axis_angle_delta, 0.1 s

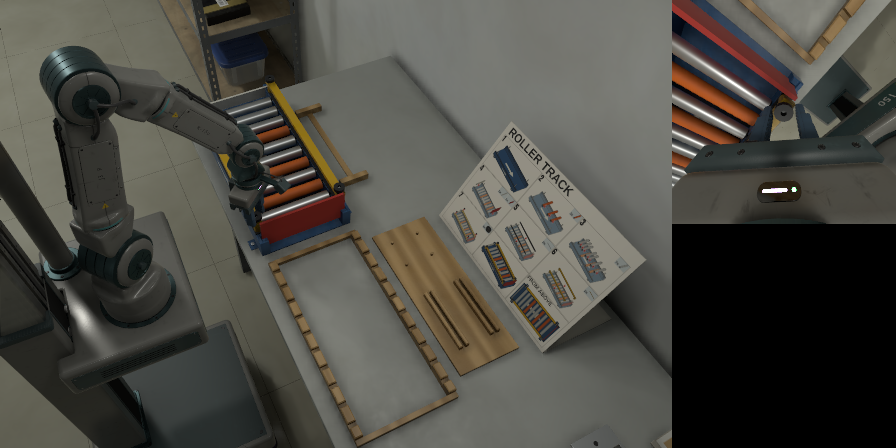R 363 61 909, 0 0 -100, -72 -69 0, 32. Base. Camera 187 -786 1967, 25 56 -79, 91 -41 0

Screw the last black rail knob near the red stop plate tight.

position: 0.0 0.1 0.0; rotation: 0.00 0.00 1.00 6.5; gripper: 1.9
